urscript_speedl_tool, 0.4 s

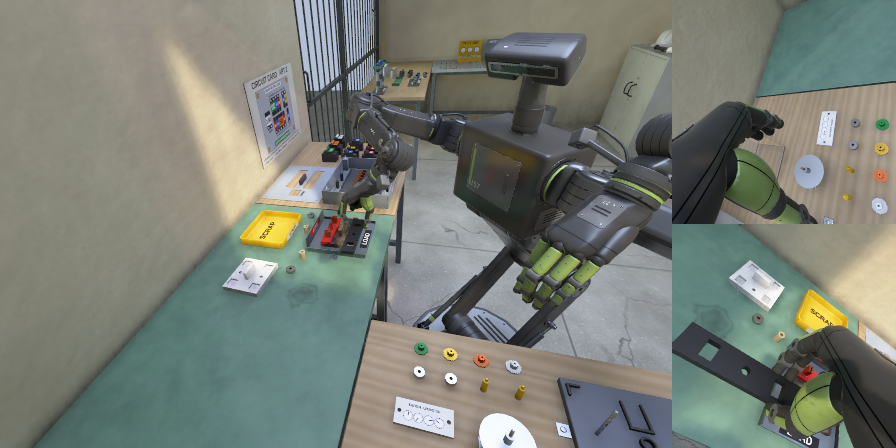R 15 512 717, -1 100 -6, -96 1 28, 28, tips 15 25 124, 24 68 126, 7 68 125, -10 43 56, -22 42 51. L 297 366 341, 0 100 0, 93 0 36, 96, tips 15 12 123, 21 -106 124, 4 -106 125, -13 -107 122, -28 -104 102. Base. Camera 1537, -5 58 81, 100 8 0

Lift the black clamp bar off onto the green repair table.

speedl(in_tool([0.113, -0.035, 0.145, 0.00, 0.00, 0.00]), a=5) # right
rq_move(220) # right
set_thumb([0.000, 0.000, 0.000]) # right
set_index([0.000, 0.000, 0.000]) # right
set_middle([0.000, 0.000, 0.000]) # right
set_ring([0.000, 0.000, 0.000]) # right
set_little([0.000, 0.000, 0.000]) # right
speedl(in_tool([0.000, 0.000, 0.000, 0.00, 0.00, 0.00]), a=5) # left
rq_move(0) # left
set_thumb([0.000, 0.000, 0.000]) # left
set_index([0.000, 0.000, 0.000]) # left
set_middle([0.000, 0.000, 0.000]) # left
set_ring([0.000, 0.000, 0.000]) # left
set_little([0.000, 0.000, 0.000]) # left
set_base([0.000, 0.000, 0.000])
